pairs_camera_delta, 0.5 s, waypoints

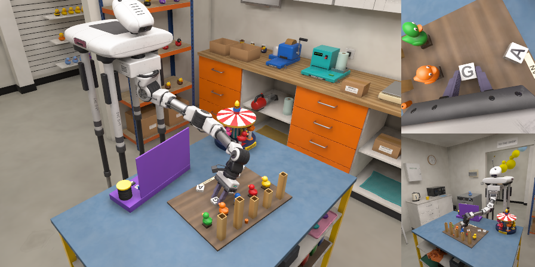R 72 290 1392, -43 87 24, -49 -45 75, 35. Base. Camera 1846, 0 -86 -52

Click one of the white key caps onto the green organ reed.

position x=-9 y=-20 z=-9 rotation rx=+0.0 ry=+0.0 rz=-0.1 grip=-14 | base forward=+0 left=+0 turn_left=+0.0
